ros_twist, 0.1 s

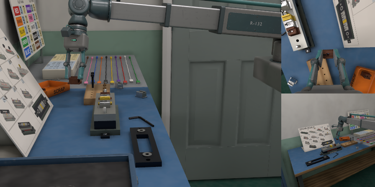R 859 151 963, 8 33 -94, 97 -24 0, 30. Base. Camera 743 1370 1217, -8 -96 -25, -100 8 0

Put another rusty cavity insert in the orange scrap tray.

twist: {linear: {x: 0.113, y: -0.195, z: -0.036}, angular: {x: 0.01, y: 0.01, z: -0.27}}
gripper: {position: 0.000}
cmd_vel: {linear: {x: 0.000, y: 0.000}, angular: {z: 0.00}}
